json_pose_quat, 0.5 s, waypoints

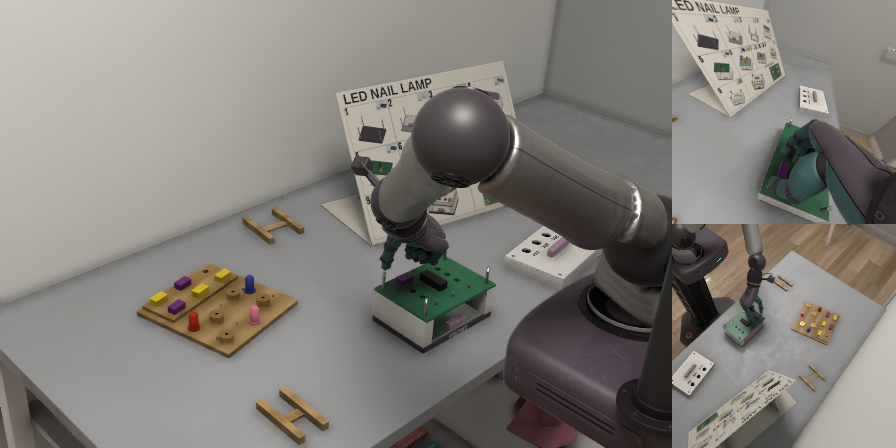R 466 1 121, 40 -2 -92, -6 -100 0, 23, tips 15 21 124, 15 73 125, 6 44 74, -10 40 66, -21 39 60. Base. Camera -356 961 891, 62 -61 -49, -69 -73 3
{"arm": {"position": [0.466, 0.001, 0.121], "rotation": [0.006, 0.978, -0.028, 0.205], "gripper": 0.023, "thumb": [0.015, 0.021, 0.124], "index": [0.015, 0.073, 0.125], "middle": [0.006, 0.044, 0.074], "ring": [-0.010, 0.040, 0.066], "little": [-0.021, 0.039, 0.060]}, "base": [0.000, 0.000, 0.000]}

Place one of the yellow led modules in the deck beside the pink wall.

{"arm": {"position": [0.632, 0.103, 0.098], "rotation": [-0.008, 0.988, 0.058, 0.143], "thumb": [0.016, 0.020, 0.124], "index": [0.015, 0.072, 0.125], "ring": [-0.010, 0.040, 0.065], "little": [-0.021, 0.039, 0.059]}}
